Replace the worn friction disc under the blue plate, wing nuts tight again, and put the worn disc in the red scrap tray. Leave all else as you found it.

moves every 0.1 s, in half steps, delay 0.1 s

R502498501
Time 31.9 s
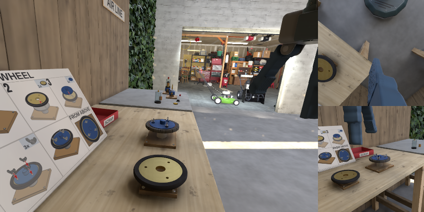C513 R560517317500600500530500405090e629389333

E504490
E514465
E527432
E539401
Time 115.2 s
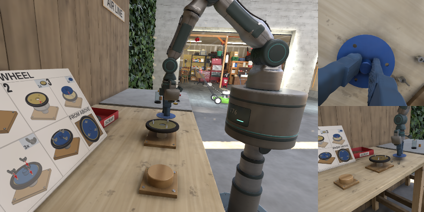C513 R515566469500600500515500401018e557416469

R492442408
R490448403498502500500
R490456402498504500500
R490468398
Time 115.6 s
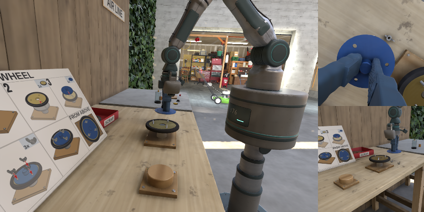C513 R512554450499600501513501401018e564409458

R490480394
R492494392500502498500
R493504398
R492506412498498500500
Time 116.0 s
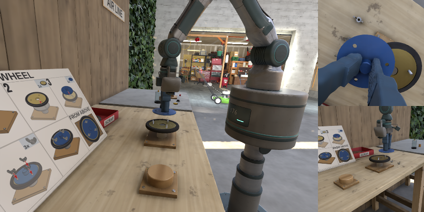C513 R510550428500600501511501401018e566411446

R494506433498494502500
R496508465
R499510490498498502500
R502506502
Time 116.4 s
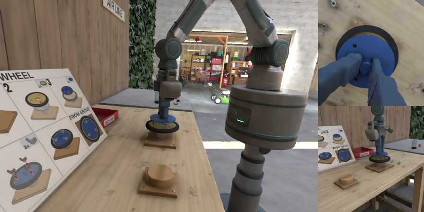C513 R508553413500600501514501401018e565415438

hold
hold
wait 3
R501496504
hold
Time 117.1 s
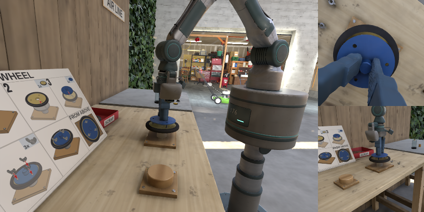C513 R508554413499600500514500401018e564416438

hold
hold
R502498500
hold
R502502500498500498500
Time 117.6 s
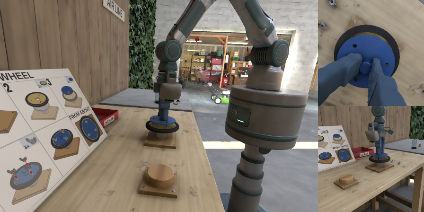C513 R508554414499600500514500401018e564416438

R502504500
R502508502500500500500
R502508502
R502508500
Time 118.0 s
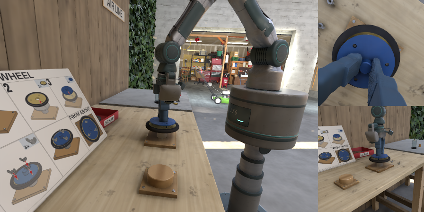C513 R508555414500600500514500401018e563417438

R500508500
R500508502
R502506502
hold
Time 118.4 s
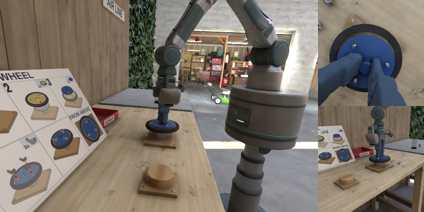C513 R508558414500600500514500401018e562419438

hold
R502500500500500500510
R502498500
R502488498
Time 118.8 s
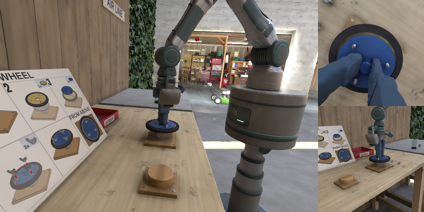C513 R508559414500600499514499401018e562419438

R503476496502500500511
R502458498
R503448507500500502508
R506464543500506500500
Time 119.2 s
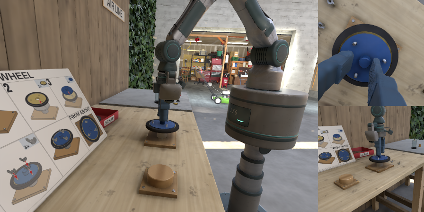C513 R508553413500600500514500401036e564416438

R508486582500514500500
R508500608500518500500
R511506614500518500500
R510534599500520500500
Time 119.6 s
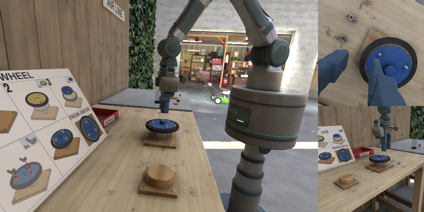C513 R510550430499600500504500400040e566411447

R508564576500520500500
R506582542502518500500
R505578516502514500500
R504548502
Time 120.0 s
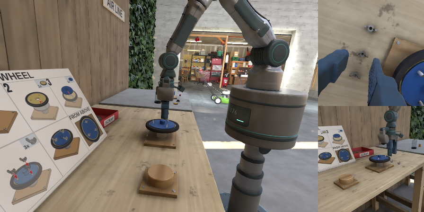C513 R511562444500600499492499400040e559415454

R502516500
hold
hold
hold
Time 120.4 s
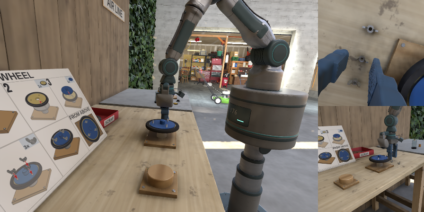C513 R511568444500600500489500401040e556420453

hold
hold
R502496498
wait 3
R500518502500500500497
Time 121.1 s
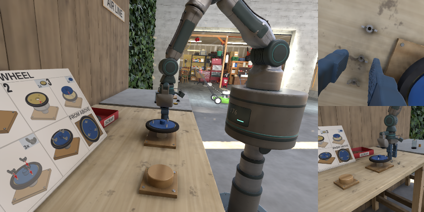C513 R511568444500600500489500401040e556420453

R500534504500500500493
R501534508
R503520508
R505508506
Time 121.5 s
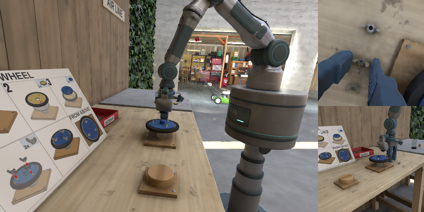C513 R511573444500600500489500401033e553424453

hold
R502498500500498500500
R502498500500498500488
hold
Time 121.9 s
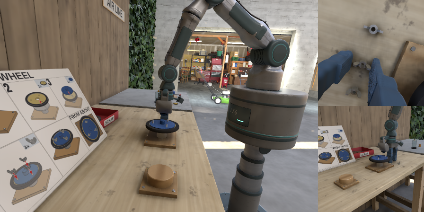C513 R511575445500600500489500401033e552425453

hold
hold
hold
hold
hold
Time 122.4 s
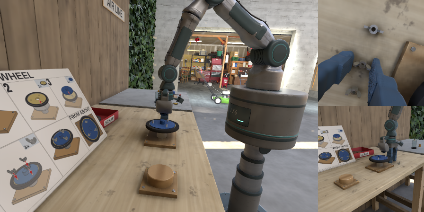C513 R511575445500600500490500401031e552425453

hold
R502494500
R502486500500500500490
R502474500
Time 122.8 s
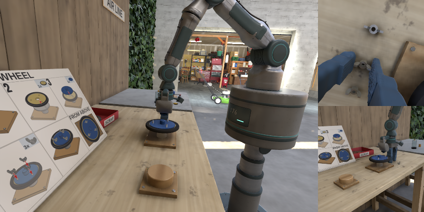C513 R511575445500600500490500401028e552425453

R502462500
R500458500
R502472500
hold
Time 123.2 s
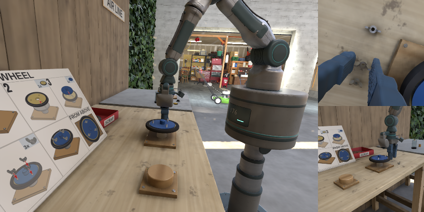C513 R511567445500600500490500401028e555420454

R502498500
hold
R502490500500498500500
R502454498500486500500
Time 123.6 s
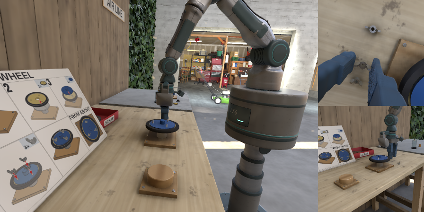C513 R511567445500600500490500401028e556419454

R497416490500472500500
R486412457500462500500
R474434420500458500500
R464466393500458500500
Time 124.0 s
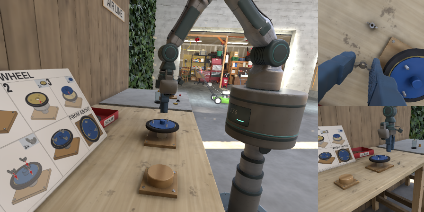C513 R509552439500600500511500401028e563411454

R460490384500460500500
R467512399500472500500
R476522425497486501500
R489520460
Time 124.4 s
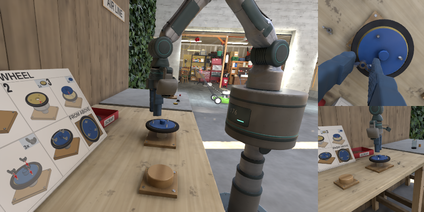C513 R501552417500600501535501406028e562417442

R496514488
hold
hold
hold
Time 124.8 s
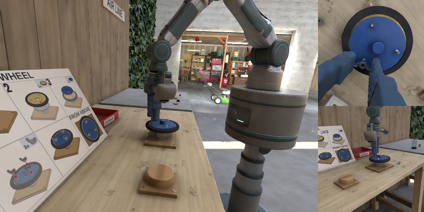C513 R499555414500600499536500407028e560420439

hold
hold
hold
R503498503
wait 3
R502498501
R500500500
